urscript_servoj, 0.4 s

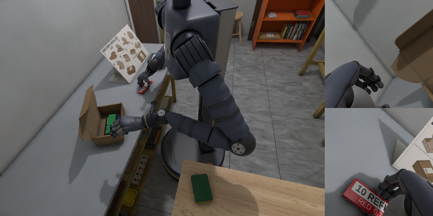R joints -28 43 -31 131 -21 -79 87, 274 -264 775, 0 0 -100, 84 -54 0, 36, tips 16 20 124, 20 72 125, 4 71 125, -13 71 122, -28 88 110. L joints -29 43 -20 136 -53 -41 79, 417 226 948, 70 -2 -71, -71 3 -70, 31, tips 15 -24 125, 21 -70 125, 5 -71 125, -13 -71 121, -28 -72 109. Torso joints 753. Base. Camera 229 726 1583, -4 -68 -73, -98 18 -12
servoj([-0.4889, 0.7549, -0.5491, 2.2824, -0.3739, -1.3715, 1.5147]) # right
rq_move(159) # right
set_thumb([0.016, 0.020, 0.124]) # right
set_index([0.020, 0.072, 0.125]) # right
set_middle([0.004, 0.071, 0.125]) # right
set_ring([-0.013, 0.071, 0.122]) # right
set_little([-0.028, 0.088, 0.110]) # right
servoj([-0.5029, 0.7586, -0.3428, 2.3741, -0.9286, -0.7077, 1.3859]) # left
rq_move(172) # left
set_thumb([0.015, -0.024, 0.125]) # left
set_index([0.021, -0.070, 0.125]) # left
set_middle([0.005, -0.071, 0.125]) # left
set_ring([-0.013, -0.071, 0.121]) # left
set_little([-0.028, -0.072, 0.109]) # left
set_torso([0.753])
set_base([0.000, 0.000, 0.0000])

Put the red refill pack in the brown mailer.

servoj([-0.3196, 0.7276, -0.5757, 2.4089, -0.2606, -1.5404, 1.3322]) # right
rq_move(197) # right
set_thumb([0.016, 0.042, 0.118]) # right
set_index([0.020, 0.059, 0.122]) # right
set_middle([0.004, 0.065, 0.123]) # right
set_ring([-0.013, 0.067, 0.121]) # right
set_little([-0.028, 0.089, 0.110]) # right
servoj([-0.5006, 0.7595, -0.3428, 2.3728, -0.9254, -0.7076, 1.3854]) # left
